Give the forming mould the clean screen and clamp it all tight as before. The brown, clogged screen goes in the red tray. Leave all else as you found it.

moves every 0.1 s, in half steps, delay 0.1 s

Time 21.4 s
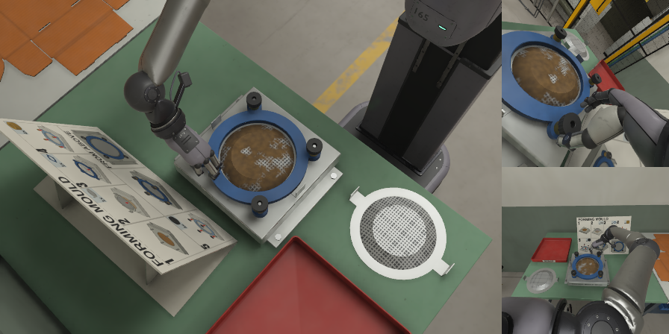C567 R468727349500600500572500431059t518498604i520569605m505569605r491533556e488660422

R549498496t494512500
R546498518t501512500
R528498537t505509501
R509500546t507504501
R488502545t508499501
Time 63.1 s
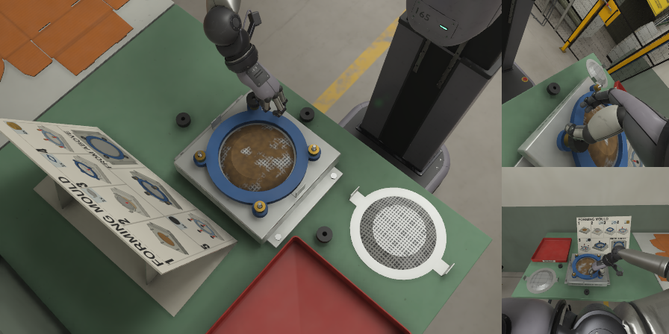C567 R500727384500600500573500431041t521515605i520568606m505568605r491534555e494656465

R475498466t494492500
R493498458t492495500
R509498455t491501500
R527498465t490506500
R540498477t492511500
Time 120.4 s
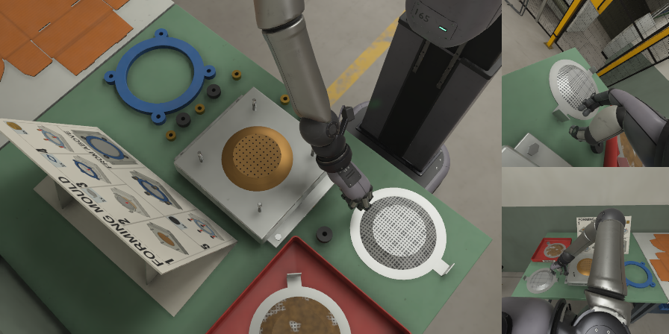C567 R543738336500600499569499428028t513519604i520559605m506559605r492534555e504638395

hold
hold
hold
R503514500t500503500i500496500m500496500
R501526498500498500500t500504500i500495500m500495500
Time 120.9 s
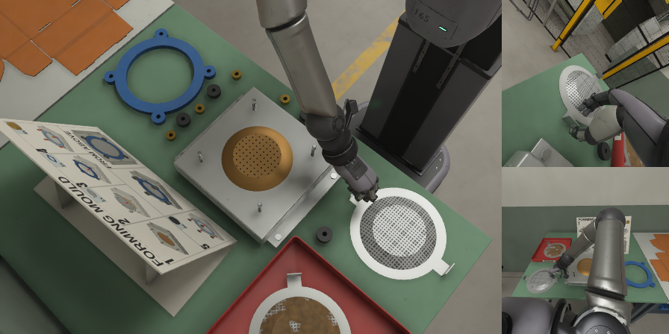C567 R545739339500600500571500430028t513519604i520559605m506559605r492534555e504638395

R501536498
R501538498t500503500i500495500m500495500
R501532498t500503500i500495500m500495500
R501526498t500503500i500495500m500495500
Rt500503500i500495500m500495500
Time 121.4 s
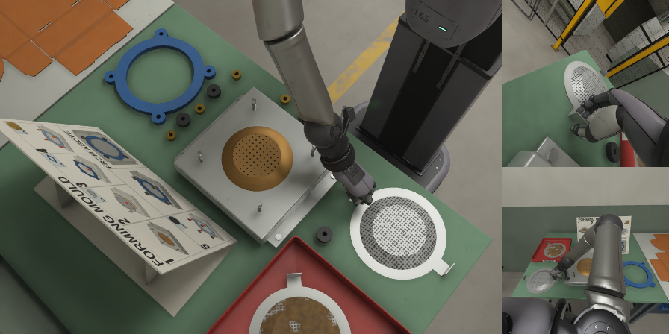C567 R545745339500600500572500430015t513524604i520551605m506551605r492534555e503643393

Rt500504500i500495500m500495500
Ri500495500m500495500
Rt500504500i500494500m500495500
Rt500504500m500495500
Rt500504501
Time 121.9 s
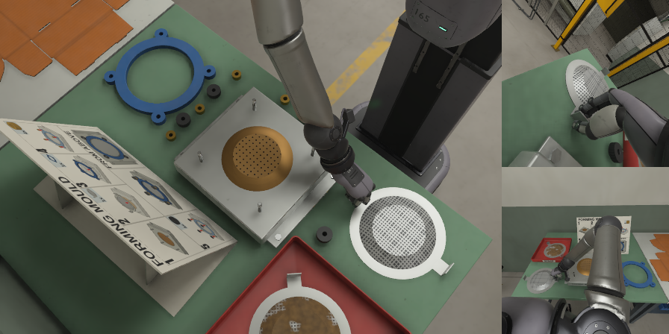C567 R545746339500600500572500430003t513529604i520545606m506544606r492534555e503645393

Rt500504500
Rt500503499i499497499m499498499
Rt500508496i498495498m499495497r500500498
R502498501t501513495i498492497m499493496
R503486500t501514495i498493497m499493496r500500497
R502470501498500499500i498493497
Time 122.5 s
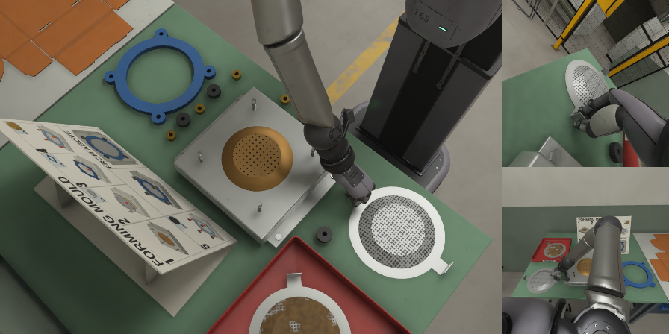C567 R545747339500600500572500430000t513531604i520542605m505542605r492534554e503645393

R502454501491500491500r500500498
R500442503483500483500r500500498
R499432504473500472500r500500498
R497426505468500465500e432542611
R494422505465500463500r500500498
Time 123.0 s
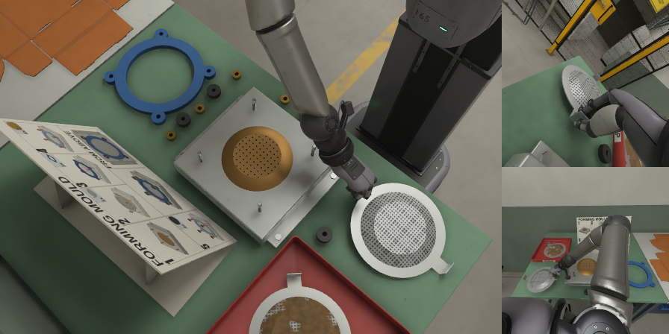C567 R546739339507600493571490431000t512532604i520542605m505542605r492534551e498644400

R494418505465500463500
R483410510472502473500
R467408519m500492496r500501498
R437426534491502491500
R407450549
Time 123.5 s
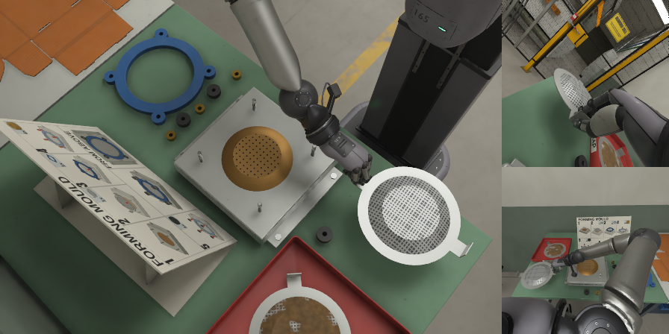C567 R543722340527593474566463435000t512532604i520542605m505542606r492534549e489650421

R385476563498502496500
R371490569r500501499
R368496574498502499500
R366498572498502499500
R366500572498502499500
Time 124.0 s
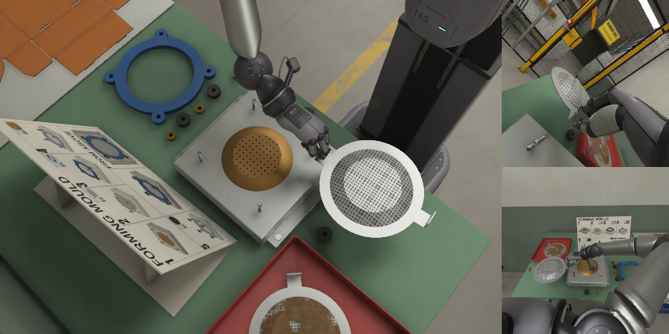C567 R523716351528592471565460435000t512532604i520542605m506543606r492536547e488647439

R365500574500502497500
R365500574500502497500
R365500574500502497500t503513495m498491495
R367500571498502499500
R373500570498502499500
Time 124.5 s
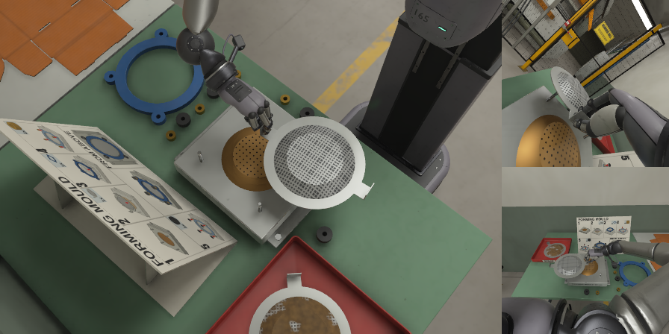C567 R497716365529591470563458435000t512532604i520542605m506543606r492536547e490650451

R386500562
R406500551
R437498534
R466498518
hold
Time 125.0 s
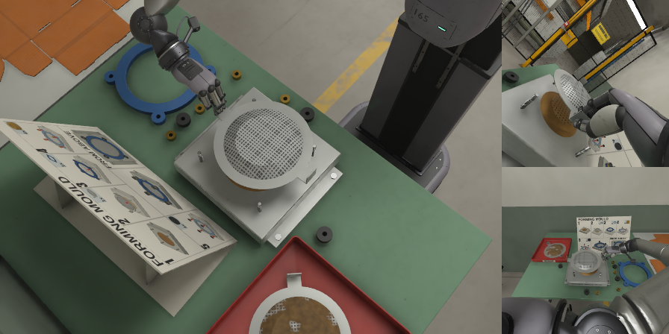C567 R476716376530590469562457435000t512532604i520542605m503542606r492536547e489653452

hold
hold
hold
hold
R503498500498502499500
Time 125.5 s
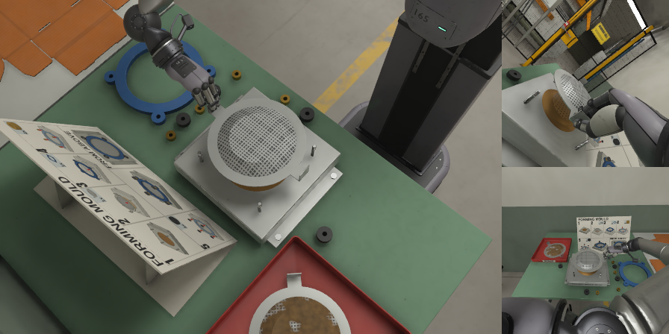C567 R474716377529590469562457435000t512532604i520542605m503542606r492536547e489653451

R502506497
R502522494501500498500
R502540494503500500500
R502556494504500501500
R502560494
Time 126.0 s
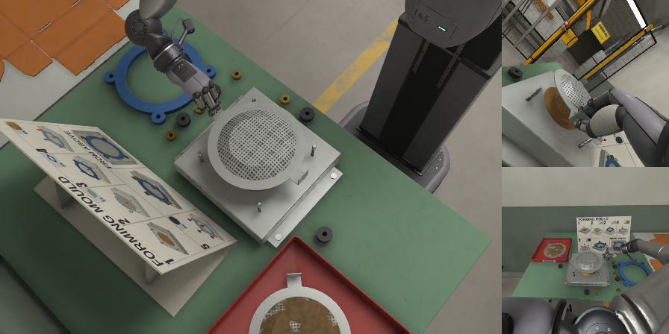C567 R474720376530590469562457434000t512532604i520542605m503542606r492536547e489654450

R502554497
R503540500
R503524500
Rm501491494
hold
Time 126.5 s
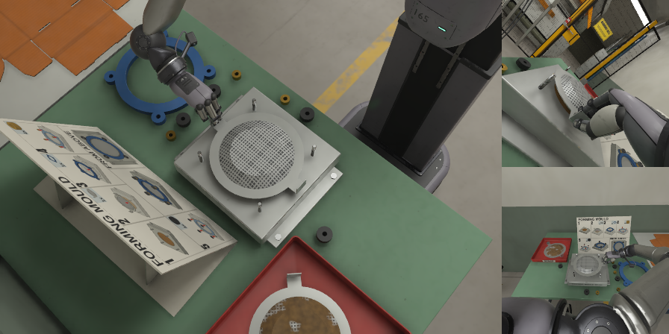C567 R474729376529591470562458433000t512532604i520542605m504542606r492536547e488658446

hold
Rt502513495m498492495
hold
R500502500499500502500
R501508498497500505500
